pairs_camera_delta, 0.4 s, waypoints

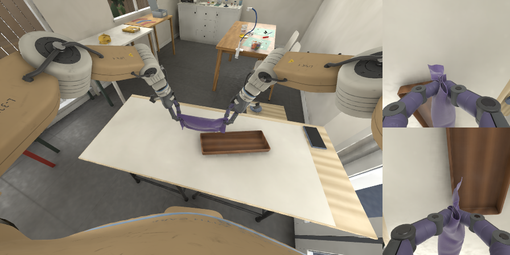R 164 -42 632, -33 53 78, -9 80 -59, 0, tips 0 1 144, 0 17 144. L -58 -58 644, 34 58 74, 10 -80 59, 0, tips 0 3 147, 0 -14 147. Base. Camera 598, 0 -62 -78

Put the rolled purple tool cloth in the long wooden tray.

R: position x=+0 y=+0 z=+0 rotation rx=+0.0 ry=+0.0 rz=+0.0 thumb thumb_x=+0 thumb_y=+16 thumb_z=-10 index index_x=+0 index_y=-26 index_z=-13 | L: position x=+0 y=+0 z=+0 thumb thumb_x=+0 thumb_y=-22 thumb_z=-14 index index_x=+0 index_y=+33 index_z=-17 | base forward=-2 left=-13 turn_left=+0.4
